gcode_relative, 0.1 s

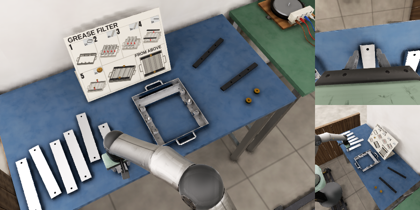R 570 199 34, 0 0 -100, 1 100 0, 47. Base. Camera 198 268 1113, 44 -25 -86, -45 -89 3

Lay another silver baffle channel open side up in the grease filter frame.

G91 G1 X0.2 Y-0.1 Z-5.2
